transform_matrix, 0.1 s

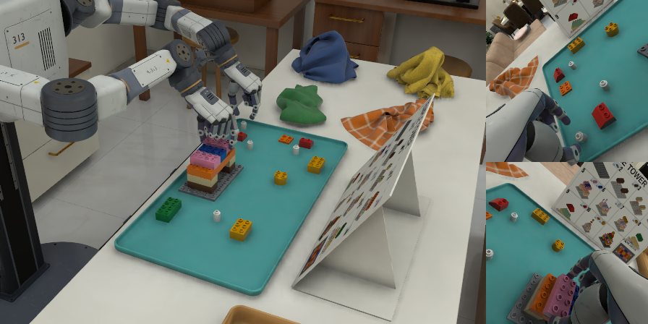R 554 95 95, 0 0 -100, 100 -3 0, 39, tips 15 10 124, 15 83 126, 6 45 63, -10 43 56, -22 42 51. L 525 331 53, 0 0 -100, -100 5 0, 18, tips 15 -24 124, 15 -70 125, 6 -44 74, -10 -40 66, -21 -39 59. Camera 1073 -1005 800, -32 78 -53, 92 39 2
right matrix: 0.033 0.999 0.000 0.554 0.999 -0.033 0.005 0.095 0.005 0.000 -1.000 0.095; gripper: 0.039; thumb: 0.015 0.010 0.124; index: 0.015 0.083 0.126; middle: 0.006 0.045 0.063; ring: -0.010 0.043 0.056; little: -0.022 0.042 0.051
left matrix: -0.052 -0.999 0.000 0.525 -0.999 0.052 -0.004 0.331 0.004 0.000 -1.000 0.053; gripper: 0.018; thumb: 0.015 -0.024 0.124; index: 0.015 -0.070 0.125; middle: 0.006 -0.044 0.074; ring: -0.010 -0.040 0.066; little: -0.021 -0.039 0.059

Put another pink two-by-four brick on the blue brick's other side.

right matrix: 0.033 0.999 0.000 0.554 0.999 -0.033 0.006 0.093 0.006 0.000 -1.000 0.092; gripper: 0.023; thumb: 0.016 0.035 0.120; index: 0.017 0.059 0.122
left matrix: -0.052 -0.999 0.000 0.525 -0.999 0.052 -0.004 0.331 0.004 -0.001 -1.000 0.053; thumb: 0.014 -0.024 0.124; middle: 0.006 -0.044 0.073; ring: -0.010 -0.040 0.067
